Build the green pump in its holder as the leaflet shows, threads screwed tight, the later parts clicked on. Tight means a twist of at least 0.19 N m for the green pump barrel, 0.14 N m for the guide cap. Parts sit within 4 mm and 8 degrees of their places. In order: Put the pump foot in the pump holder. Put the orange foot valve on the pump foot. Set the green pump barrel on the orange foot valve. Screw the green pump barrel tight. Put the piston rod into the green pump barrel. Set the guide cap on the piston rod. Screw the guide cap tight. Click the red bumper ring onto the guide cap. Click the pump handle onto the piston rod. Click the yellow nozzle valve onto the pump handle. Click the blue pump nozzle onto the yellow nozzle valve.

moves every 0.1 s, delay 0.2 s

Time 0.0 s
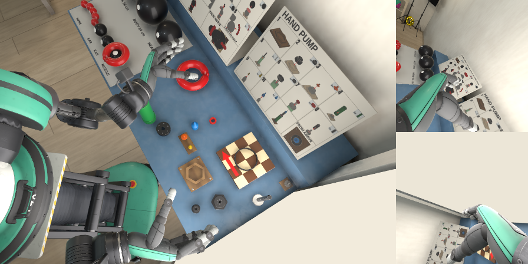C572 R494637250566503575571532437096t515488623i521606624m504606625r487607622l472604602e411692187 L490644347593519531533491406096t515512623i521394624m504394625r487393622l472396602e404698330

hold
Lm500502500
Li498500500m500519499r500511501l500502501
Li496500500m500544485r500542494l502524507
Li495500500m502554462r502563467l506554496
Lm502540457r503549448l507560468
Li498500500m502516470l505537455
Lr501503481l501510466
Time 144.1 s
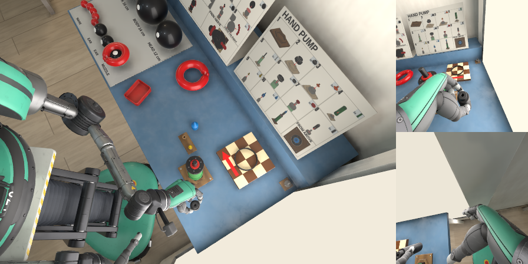C572 R457704222558565549513552416096t515488623i521606624m504606625r487607622l472604602e341675217 L495707260532590469431500428014t515475624i516435626m506456565r490460558l479460553e413682323

L501452527500503501500m500499498r500499499l500499499
L501456532500504500500
L501462538500505500500
L501469542500506501500i502520493r499498499
L501481542501506501500
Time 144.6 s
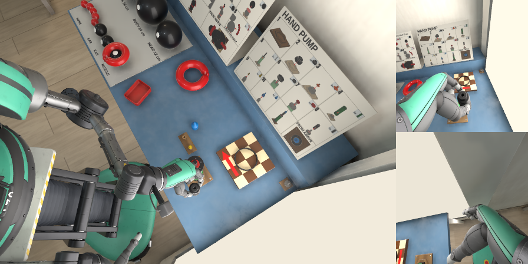C572 R456705222558565549513552416096t515488623i521606624m504606625r487607622l472604602e341675217 L495683273531590468428500431014t515475624i516435626m506455562r490459556l478458551e415680330

L501494536501505500500e489494531
L501503523500504500500
L500505510500502500500
L500505502
L500504499
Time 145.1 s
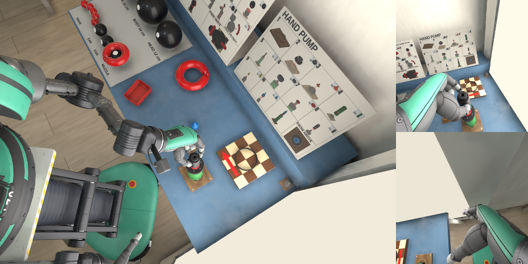C572 R456705222558565549513552415096t515488623i521606624m504606625r487607622l472604602e341675217 L495677289527590465422499438014t515475624i515435626m506455562r490457556l478458551e410677342

hold
hold
hold
L500504500501500499500
L500508499501500498500
L500509499
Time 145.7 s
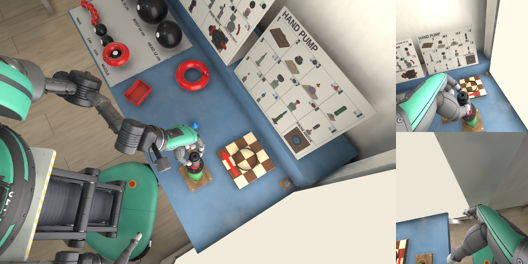C572 R456704222558565549513552415096t515488623i521606624m504606625r487607622l472604602e341675217 L495679289527590466422500438014t515475624i515435626m506455562r490457556l478458551e410677342

L500507500
L500504500
L500503500
hold
hold
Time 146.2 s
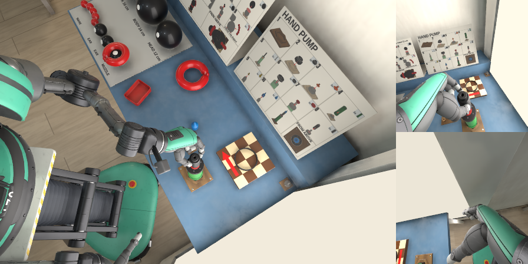C572 R456704222558565549513552415096t515488623i521606624m504606625r487607622l472604602e341675217 L496682289529590467422502438014t515475624i515435626m506455562r490457556l478458551e407678343

hold
L500504500t502471490i505528488
L500509501t503469489i506529487
L500510501t503468488i505531486
L500508501
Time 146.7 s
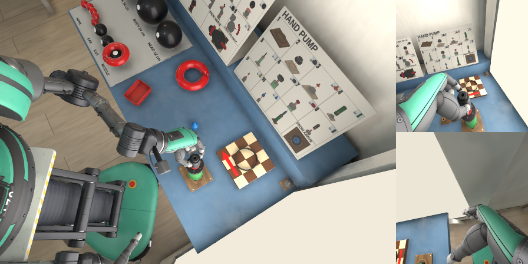C572 R456705222558565549513552415096t515488623i521606624m504606625r487607622l472604602e341675217 L496684289529590467422502438014t515475624i517436626m506455562r490457556l478458551e407678343

L500506500
L499507500
hold
hold
hold
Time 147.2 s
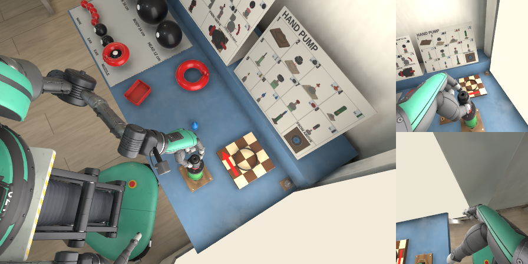C572 R456704222558565549513552415096t515488623i521606624m504606625r487607622l472604602e341675217 L495686289529589466422502438013t516474624i516436625m506455562r490457556l478458551e405678344

L501503500500499501500t501476493i503524491
L500501500500498501500t500492498i500508498
L500500500t500501500i500499500
L500501500501499500500t500501500i500499500
Lt500501500i500499500
Lt500502500i500498500
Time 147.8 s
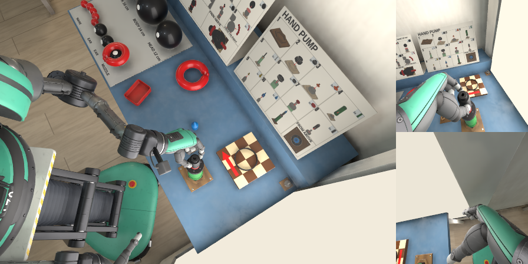C572 R456705222558565549513552415096t515488623i521606624m504606625r487607622l472604602e341675217 L495686289529590467423502436017t516476624i516433626m506455562r490457556l478458551e405678343

Lt500505500i500494500m500500502r500501501l500501501
Lt500510500i500489500m500501506r500501502
Lt499508500i499490500m500502507r500502506l501502505
Lt499504500m500501507r500501504l501501504
L500499500m500500506
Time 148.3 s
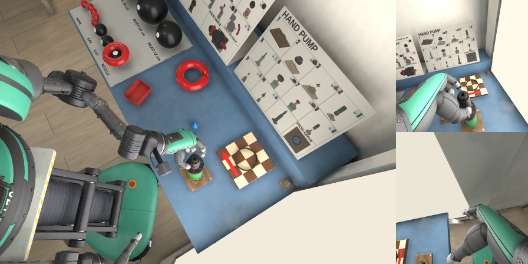C572 R456704222558565549513552415096t515488623i521606624m504606625r487607622l472604602e341675217 L495687289529590467423502436030t516485624i516423626m506457568r490459558l478460553e405678343

L500495500r500502503l500501504
L498483502r500502504
L497472503e511496501
L497470504r500500502l501500501e514496501
L498476503r500499501e512497499
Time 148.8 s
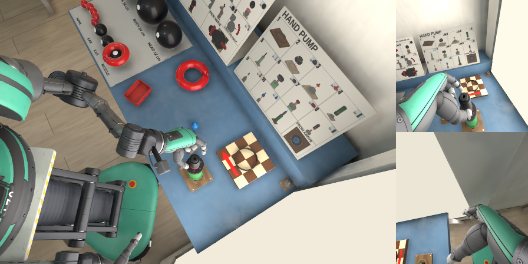C572 R456704222558565549513552415096t515488623i521606624m504606625r487607622l472604602e341675217 L495682290530590467423502436032t515486624i515421626m506457574r490461564l478461559e406678343

L498487501m500500501r500499501
Lr500499501
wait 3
Lt500504501i501494501m499500507
Lt500512501i503485501m499493526
Lt500521500i505481500m499468544
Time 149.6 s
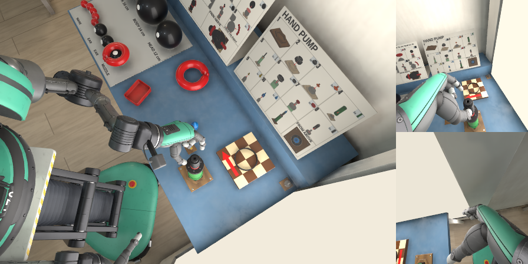C572 R456704222558565549513552415096t515488623i521606624m504606625r487607622l472604602e341675217 L494674291529590467423502436032t515486624i515421626m506457575r490460566l479461559e411677343

Lt500521498i506482498m501444541
Li504489497m503452522
Lm500471503
Lm500486499
hold
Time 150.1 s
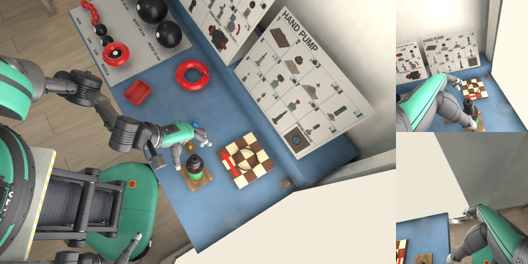C572 R456704222558565549513552415096t515488623i521606624m504606625r487607622l472604602e341675217 L494674291529590467423502436092t515510624i522397625m506408626r490460566l479461559e411677343

L500503502500501501500t500497501i501502500m500507501
L500515509502505502500t500492501i501507500m500513500
L499530516505510504500t500487501i501508499m500512500
L498541521507513505500t500488500i500506499m500511500
L498546524508515505500t500489500i500508499m500512500
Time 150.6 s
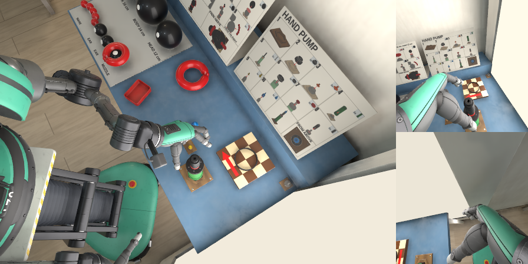C572 R456705222558565549513552416096t515488623i521606624m504606625r487607622l472604602e341675217 L494677292527591468421502438090t515508624i524402627m507403625r490460566l479461559e409677344

L498548525509516505500t500489500i500511500m500512500e480484530
L497548524509516505500t500488500i500511500m500512500e485483528
L497549523510516504500t500489500i500512500m500505500
L498550521510516504500t500491500i500505500m500505500
L498550519510515503500t500498500i500505500
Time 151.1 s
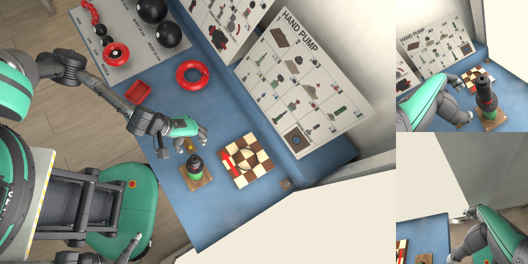C572 R456704222558565549513552415096t515488623i521606624m504606625r487607622l472604602e341675217 L492700304511597476408501461054t515489625i524418626m507422625r490460566l479461559e399670358

L498550516510515502500t500497500i500503500
L498550511510515502500t501496499i500504499m500503499
L499545507510514501500t501500500i500501500m500501500
L499533503507510500500t500499500
L499521501504506500500t500501500m500499500
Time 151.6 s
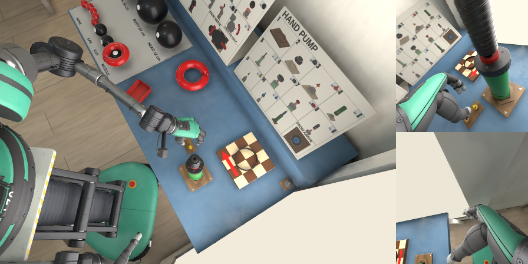C572 R456704222558565549513552415096t515488623i521606624m504606625r487607622l472604602e341675217 L491729314500600495400500491036t515479624i524427625m506428625r490460566l479461559e398667363

L500510500m500499500
L500505500
hold
hold
hold
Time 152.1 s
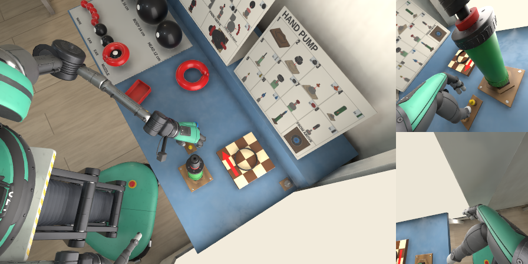C572 R456704222558565549513552415096t515488623i521606624m504606625r487607622l472604602e341675217 L491737315500600500400500499038t515480624i524426626m507427625r490460566l479461559e398668361

L500507499t500497500i500504500m500504500
L499515499t500496500i500505500m500505500
L499519499t500496500i500506500m500505500
L500518500t500496500i500506500m500505500
L500514499t500497500i500506500m500505500
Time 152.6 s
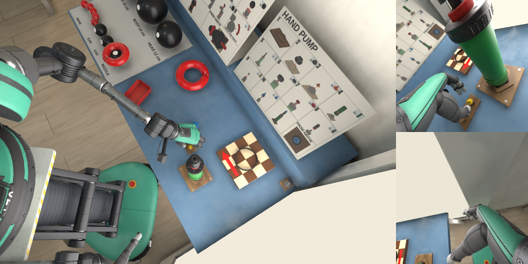C572 R456705222558565549513552415096t515488623i521606624m504606625r487607622l472604602e341675217 L491742315500600500400500498030t515476624i524431626m507431625r490460566l479461559e398670359

L500510499t500497500i500506500m500505500
L500505500t499496500i500506500m500505500
Li500506500m500505500
Lt500496500i500506500m500505500
Lt500496500i500506500m500505500
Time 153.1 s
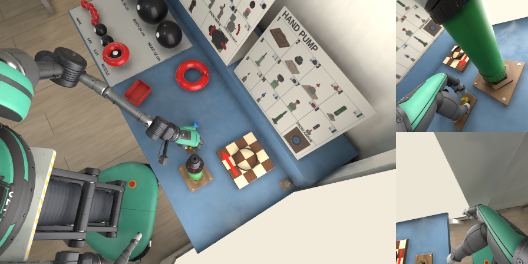C572 R456704222558565549513552415096t515488623i521606624m504606625r487607622l472604602e341675217 L491747315500600500400500498016t515471624i524441626m507439625r490460566l479461559e398671357

Lt500496500i500506500m500505500
Lt500496500i500505499m500505500
Lt500496500m500501499
Lt500495500m500500499
Lt500495500
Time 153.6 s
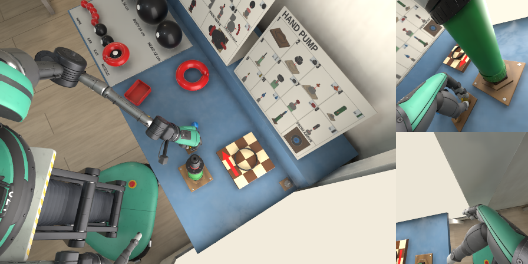C572 R456705222558565549513552415096t515488623i521606624m504606625r487607622l472604602e341675217 L491746315500600500400500498004t515466624i524449625m507444626r490460566l479461559e398671357

Lt500498499m500502499
Lt500495498i499502500m499504499r500500498l500499499
Lr500500497l500500497
Lr500500497
Lt501495499m500505498r500500497l501500498
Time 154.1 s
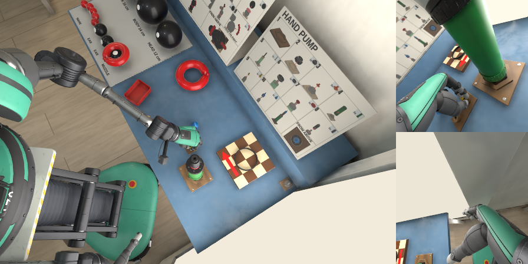C572 R456705222558565549513552415096t515488623i521606624m504606625r487607622l472604602e341675217 L491746315500600500400500498001t515463624i523450625m506444626r490460564l479461558e398671357

Li500501499r500500497l501499498
hold
L500500500
L499495500r500499498l500499499e501497504
L500488500e501495507
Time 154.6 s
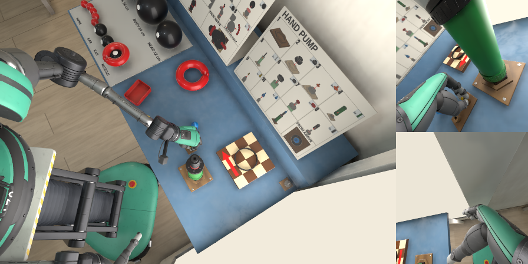C572 R456705222558565549513552415096t515488623i521606624m504606625r487607622l472604602e341675217 L491746315500600500400500498001t515463624i524451625m506444626r490460561l479460555e398671357

L501480500501499499500i499502500r500499499e501494507
L501473500
L502462498501498500500
L503452497502497501500t500495498m500505498
L504445495502497501500
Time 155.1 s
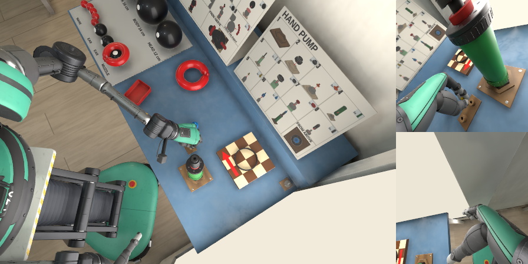C572 R456704222558565549513552415096t515488623i521606624m504606625r487607622l472604602e341675217 L491735314501600501400501497000t516463624i523451625m506444626r490459559l479459554e398668361

L504444495502498500500
L504444493501498500500
L503444491e518493503
L504443489e521494500
L504444487e524496495
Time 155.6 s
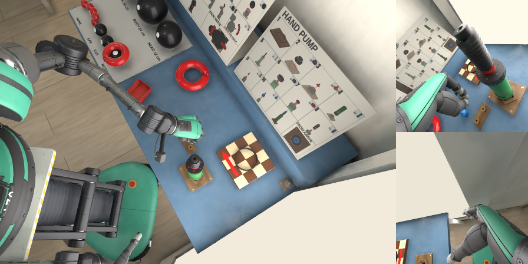C572 R456705222558565549513552415096t515488623i521606624m504606625r487607622l472604602e341675217 L492707311501600503400501493000t515463624i523452625m507444626r490459559l479459554e404664364

L504445483e527499489
L504447480499500501500e531500485
L504451474
L504456468499501500500
L504470464498502500500
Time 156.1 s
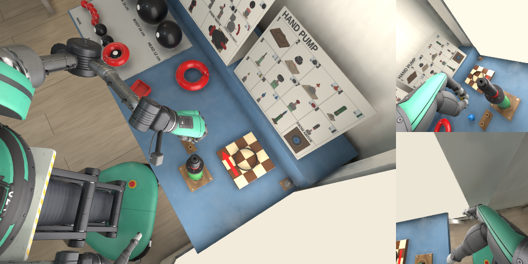C572 R456705222558565549513552415096t515488623i521606624m504606625r487607622l472604602e341675217 L494682304500600503400501492000t515463624i523452625m507444626r490459559l479459554e414664361

L503484466
L501497477499501500500
L500503489
L500506497
L500505500
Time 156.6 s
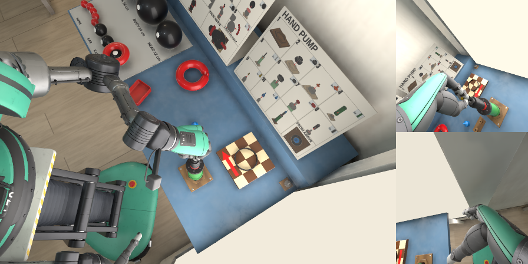C572 R457705222558565549513552416096t515488623i521606624m504606625r487607622l472604602e341675217 L496672288501600501400501494000t515463624i523452625m507444626r490459559l479459554e428665348

hold
hold
hold
L500501499502500499500
L499502499504500497500
L498502499504500496500
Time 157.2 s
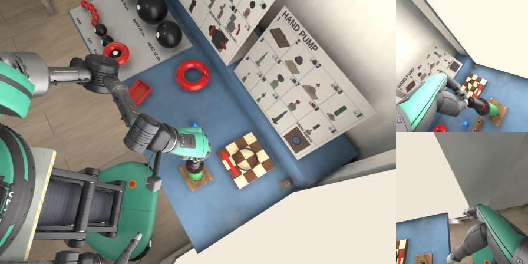C572 R456705222558565549513552415096t515488623i521606624m504606625r487607622l472604602e341675217 L496673288501600501400501494000t515463624i523452625m507444626r490459559l479459554e428665348

L498503499504500496500
L499504499
L500505499
L500504500
hold
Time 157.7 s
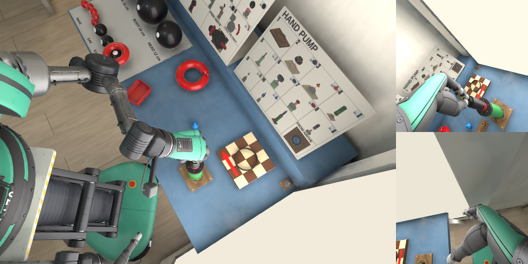C572 R456704222558565549513552415096t515488623i521606624m504606625r487607622l472604602e341675217 L495675288506600507400506495000t515463624i523452625m507444626r490459559l479459554e427665348

hold
L501501500
L501501499
L501501499
Lt501495499m499506497
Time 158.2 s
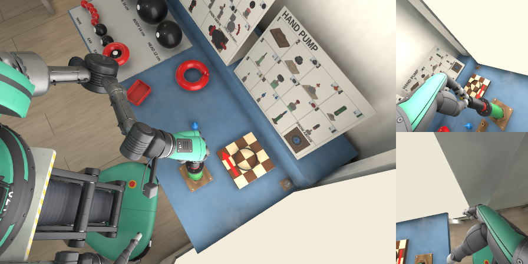C572 R456704222558565549513552415096t515488623i521606624m504606625r487607622l472604602e341675217 L495676288506600507400506494000t515462624i523452625m507445626r490459559l479459554e427666348

L500502500
Lt500495499m499505498
hold
hold
L500503500
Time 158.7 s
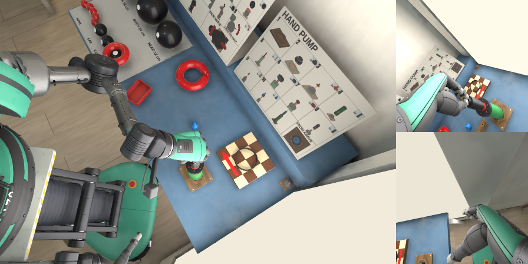C572 R456704222558565549513552415096t515488623i521606624m504606625r487607622l472604602e341675217 L495676288506600507400506495000t515462624i523452625m506445626r490459559l479459554e427666348

L500505501
L500506501
L500506501
L500506500
L500505500
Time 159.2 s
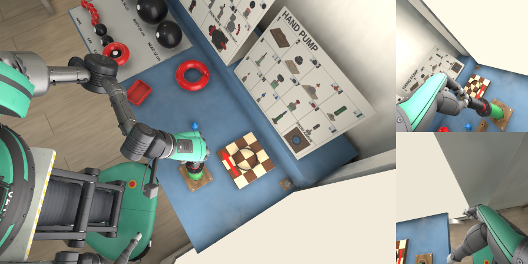C572 R456704222558565549513552415096t515488623i521606624m504606625r487607622l472604602e341675217 L495677288506600507400507495000t515462624i523452625m506445626r490459559l479459554e426666349

hold
hold
L500502501t500496499i501500500m500503499
L500500501t500501500i501494501m501499499r500500502l500500502
L500495501t500506500i500492500m501493499r500501504l500500503
L500491500t500507500i501488501m500492499r500500504l500502505
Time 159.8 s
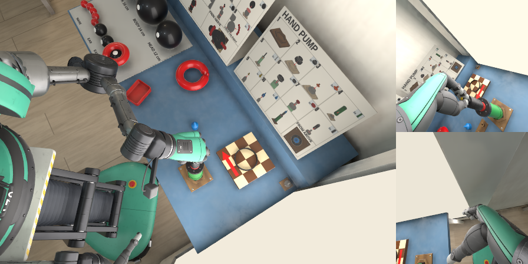C572 R456705222558565549513552415096t515488623i521606624m504606625r487607622l472604602e341675217 L495677288506600507400506495000t515462624i523451625m506444626r490459560l479459554e426666349

L499487500t500506500i501485501m500493499r500499503
L497486501i500488500m500496500r500500502
L494490504i500495499m500499500r500500502
L491496506i500501500m500501501r500501501
L491501506r500501501
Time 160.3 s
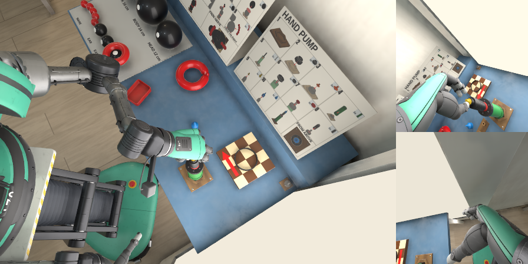C572 R456704222558565549513552415096t515488623i521606624m504606625r487607622l472604602e341675217 L494672289506600507400506495020t515470624i524434625m506435625r490459565l478461559e428665348

L494504504i500502500m500501500
L497506502
L499505500
L500504499
L500505500
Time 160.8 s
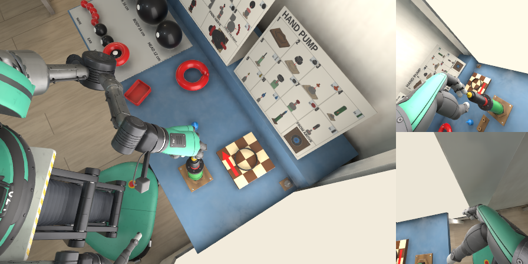C572 R456704222558565549513552415096t515488623i521606624m504606625r487607622l472604602e341675217 L491673291506600507400506495018t515470624i524437625m506437625r490460566l478461559e425665351

hold
Li500499501
L500504500
hold
hold
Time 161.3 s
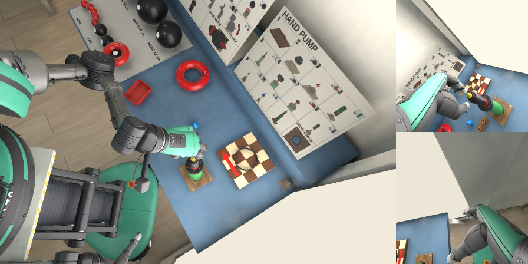C572 R456704222558565549513552415096t515488623i521606624m504606625r487607622l472604602e341675217 L491674290507600506400507495018t515470624i524437625m506437625r490460566l478461559e424665351

L500494500i500498501
L500487500e509494499
L500487500e508495499
Li500501499
hold
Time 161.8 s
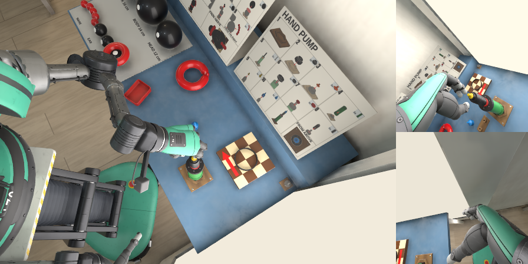C572 R456704222558565549513552415096t515488623i521606624m504606625r487607622l472604602e341675217 L491670290506600507400507495018t515470624i524436626m506437625r490460566l478461559e426665351

hold
L503503516t500503500i500496500m500497500
L506508532499500501500t500509500i500491500m500491500
L506518544498500501500t500514500i500486500m500486500
L505526546498500501500t500517500i500484500m500483500
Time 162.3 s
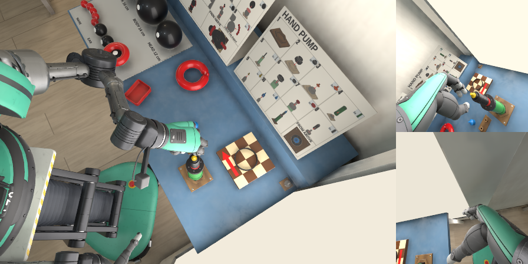C572 R456705222558565549513552416096t515488623i521606624m504606625r487607622l472604602e341675217 L492671294506600507400506494021t515472624i524435625m506435625r490460566l478461559e426664352

L504534545498500501500i500488500
L503538541498500501500
L502542537498501501500
L502544535499501501500
L502546532499501501500
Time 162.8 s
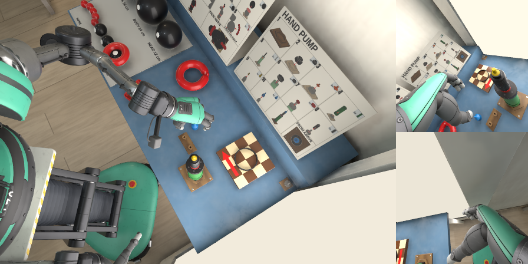C572 R456704222558565549513552416096t515488623i521606624m504606625r487607622l472604602e341675217 L494689318503600503400503496058t515490624i524416625m506416625r490460566l478461559e405658370

L502548530499501501500
L501550526499502501500
L500551523499502501500
L500552519499502501500
L500551515500502501500
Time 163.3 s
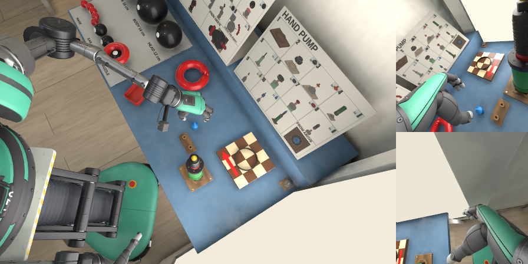C572 R456704222558565549513552415096t515488623i521606624m504606625r487607622l472604602e341675217 L495711331501600501400501498059t515490624i524416625m506416625r490460566l478461559e397657373

L500541509500502500500
L500529504500502500500
L500516502
L500508500
L500503500
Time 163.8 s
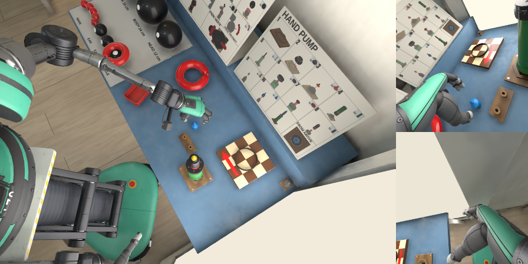C572 R456704222558565549513552415096t515488623i521606624m504606625r487607622l472604602e341675217 L495732337499600500400499502059t515490624i524416625m506416625r490460566l478461559e395661369

hold
hold
hold
L500509499t500494500i500505500m500505500
L500518499
L499523499500500499500t500495500i500505500m500505500
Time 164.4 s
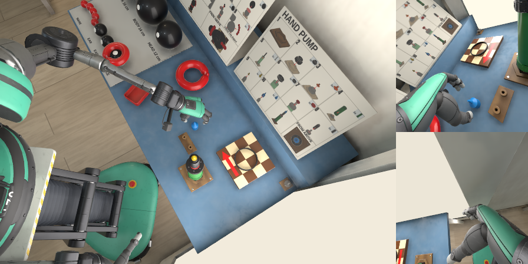C572 R456704222558565549513552415096t515488623i521606624m504606625r487607622l472604602e341675217 L495733338500600500400500502059t515490624i524416625m506416625r490460566l478461559e395662368

L500522499t500496500i500505500m500505500
L500522499t500496500i500505500m500505500
L500521499i500504500m500505500
L499517499t500497500i500504500m500505500
L500511500t500496500i500504500m500505500
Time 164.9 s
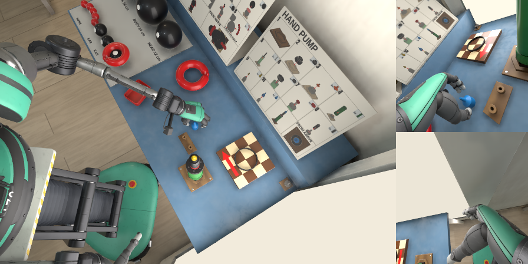C572 R456704222558565549513552415096t515488623i521606624m504606625r487607622l472604602e341675217 L495745337501600500400501502042t515482624i524425625m506425625r490460566l478461559e396667363

L500505500i500504500m500505500
L500502500t500496500i500504500m500505500
Lt500496500i500504500m500505500
Lt500496500i500504500m500505500
Lt499496500i500504500m500505500
